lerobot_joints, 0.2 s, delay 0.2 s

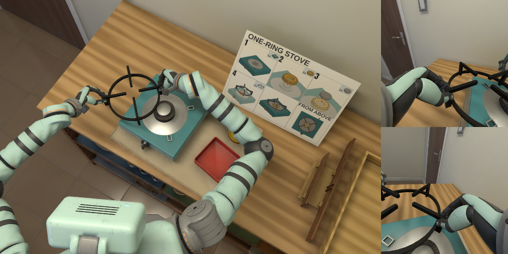R joints 47 64 -23 100 -130 72 -150, 584 -256 171, 4 50 -86, 100 -9 -1, 2, tips 13 33 104, 15 47 105, 4 48 105. L joints 79 38 -63 86 73 -47 92, 605 -54 169, -7 -70 -71, -100 10 0, 2, tips 14 -30 104, 19 -45 106, 5 -45 105. Torso joints 227. Base. Camera -35 -167 1340, 35 -11 -93, -31 -95 0
{"right_j1.pos": 47.2, "right_j2.pos": 64.2, "right_j3.pos": -23.4, "right_j4.pos": 100.2, "right_j5.pos": -129.8, "right_j6.pos": 72.5, "right_j7.pos": -149.7, "right_grip.pos": 3, "right_thumb_x.pos": 12.6, "right_thumb_y.pos": 32.6, "right_thumb_z.pos": 103.9, "right_index_x.pos": 14.8, "right_index_y.pos": 47.0, "right_index_z.pos": 104.6, "right_middle_x.pos": 3.7, "right_middle_y.pos": 47.6, "right_middle_z.pos": 104.9, "left_j1.pos": 79.4, "left_j2.pos": 38.1, "left_j3.pos": -62.7, "left_j4.pos": 86.4, "left_j5.pos": 73.2, "left_j6.pos": -46.5, "left_j7.pos": 92.4, "left_grip.pos": 3, "left_thumb_x.pos": 13.5, "left_thumb_y.pos": -30.3, "left_thumb_z.pos": 104.2, "left_index_x.pos": 18.6, "left_index_y.pos": -44.7, "left_index_z.pos": 105.6, "left_middle_x.pos": 5.0, "left_middle_y.pos": -45.3, "left_middle_z.pos": 104.5, "t1.pos": 227.0, "forward.pos": 0.0, "left.pos": 0.0, "turn_left.pos": 0.0}

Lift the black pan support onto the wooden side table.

{"right_j1.pos": 57.9, "right_j2.pos": 50.5, "right_j3.pos": -33.7, "right_j4.pos": 87.5, "right_j5.pos": -138.1, "right_j6.pos": 69.6, "right_j7.pos": -147.0, "right_grip.pos": 0, "right_thumb_x.pos": 17.1, "right_thumb_y.pos": 59.6, "right_thumb_z.pos": 89.4, "right_index_x.pos": 16.9, "right_index_y.pos": 28.8, "right_index_z.pos": 96.1, "right_middle_x.pos": 3.9, "right_middle_y.pos": 37.6, "right_middle_z.pos": 99.8, "left_j1.pos": 75.5, "left_j2.pos": 40.8, "left_j3.pos": -60.7, "left_j4.pos": 73.8, "left_j5.pos": 89.0, "left_j6.pos": -39.7, "left_j7.pos": 65.7, "left_grip.pos": 0, "left_thumb_x.pos": 16.8, "left_thumb_y.pos": -59.1, "left_thumb_z.pos": 89.5, "left_index_x.pos": 16.1, "left_index_y.pos": -24.5, "left_index_z.pos": 94.4, "left_middle_x.pos": 4.4, "left_middle_y.pos": -36.2, "left_middle_z.pos": 99.2, "t1.pos": 227.2, "forward.pos": 0.0, "left.pos": 0.0, "turn_left.pos": 0.0}
